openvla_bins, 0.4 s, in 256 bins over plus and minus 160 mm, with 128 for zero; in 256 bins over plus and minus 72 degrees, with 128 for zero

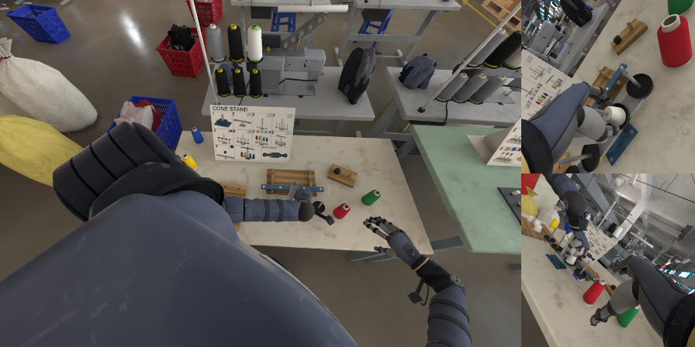R 418 235 698, -34 -3 94, -42 -89 -18, 96, tips 15 -12 123, 21 106 124, 4 106 125, -13 107 122, -28 104 102. L 185 140 851, -9 46 88, -41 79 -46, 38, tips 15 -19 125, 24 -73 126, 7 -72 125, -10 -43 56, -22 -41 51. Base. Head 44 60. Camera 889, 0 -50 -87

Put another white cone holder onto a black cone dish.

128 128 128 128 128 128 255 128 128 128 128 128 128 128 128 128 128 128 128 128 128 128 128 128 128 128 128 128 133 128 128 128 128 127 128 128 127 128 128 130 132 128 130 133 128 128 128 128 128
